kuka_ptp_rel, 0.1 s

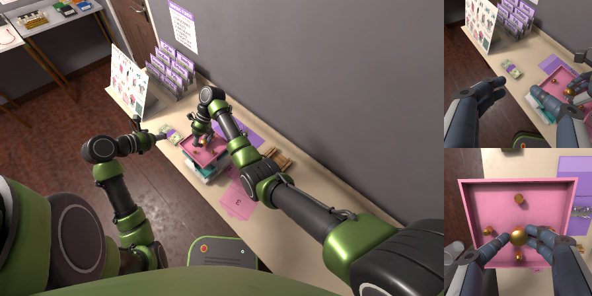R joints -30 37 62 39 -112 77, 549 120 237, 0 0 -100, 81 -59 0, 24, tips 0 -21 146, 12 20 147, -12 19 147. L joints 28 -8 134 54 -97 71, 495 300 358, 70 6 -71, 9 -100 0, 39, tips 0 29 146, 12 -28 147, -12 -28 147. Torso joints 762. Base. Camera 101 7 971, 50 3 -87, 7 -100 0

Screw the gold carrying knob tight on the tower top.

R: PTP_REL {A1 0.41, A2 -1.96, A3 3.19, A4 1.12, A5 4.79, A6 8.11}
R: GRIP(7.6)
R: SET_thumb({thumb_x 0.0, thumb_y 5.2, thumb_z -2.1})
R: SET_index({index_x 0.0, index_y -4.8, index_z -1.1})
R: SET_middle({middle_x 0.0, middle_y -4.5, middle_z -0.9})
L: GRIP(39.2)
